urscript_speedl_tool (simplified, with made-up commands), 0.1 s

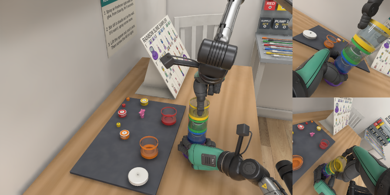R 136 374 550, -1 100 0, 17 0 99, 32, tips 15 16 124, 15 80 126, 6 45 63, -10 43 56, -22 42 51. L 133 519 563, -2 36 93, 100 -1 3, 39, tips 15 -16 124, 24 -69 125, 6 -73 125, -10 -44 55, -22 -42 51. Base. Camera 558, -2 53 85, 100 4 0

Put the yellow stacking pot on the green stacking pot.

right: speedl(in_tool([0.000, 0.000, 0.000, 0.00, 0.00, 0.00]), a=5)
right: rq_move(211)
right: set_thumb([-0.016, -0.066, 0.019])
right: set_index([-0.006, 0.061, 0.016])
right: set_middle([0.000, 0.000, 0.000])
right: set_ring([0.000, 0.000, 0.000])
right: set_little([0.000, 0.000, 0.000])
left: speedl(in_tool([0.000, 0.000, 0.000, 0.00, 0.00, 0.00]), a=5)
left: rq_move(190)
left: set_thumb([0.000, 0.000, 0.000])
left: set_index([0.000, 0.000, 0.000])
left: set_middle([0.000, 0.000, 0.000])
left: set_ring([0.000, 0.000, 0.000])
left: set_little([0.000, 0.000, 0.000])
set_base([0.000, 0.000, 0.00])
